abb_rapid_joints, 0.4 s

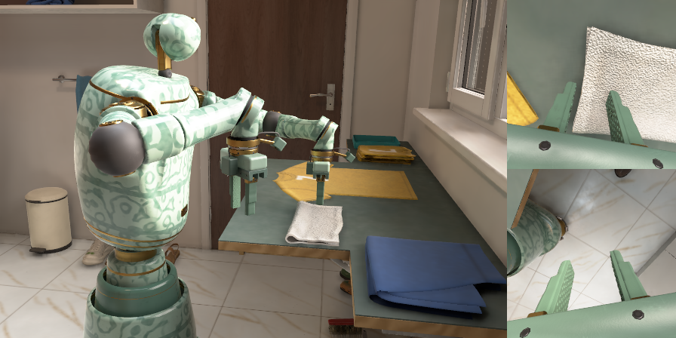R joints 109 73 -85 132 140 -120 54, 387 -302 951, -1 0 -100, 71 -70 -1, 44. L joints 84 30 -74 90 113 -111 93, 551 124 835, 0 -10 -100, -1 -100 10, 37. Torso joints 228. Base. Camera 559 -1251 1289, -15 96 -26, 99 16 1
T_ROB_R: MoveAbsJ [109.0,73.5,-85.0,131.9,139.5,-119.5,54.4], vmax, fine, tool0;
T_ROB_R: g_MoveTo 44.2;
T_ROB_L: MoveAbsJ [84.2,29.6,-74.5,90.3,112.8,-111.1,93.2], vmax, fine, tool0;
T_ROB_L: g_MoveTo 37.0;
Set_torso [228.1];
Set_base [0.0,0.0,0.0];

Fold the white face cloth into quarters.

T_ROB_L: MoveAbsJ [79.7,31.1,-71.4,90.3,109.6,-105.4,87.8], vmax, fine, tool0;
Set_base [0.1,0.2,0.0];
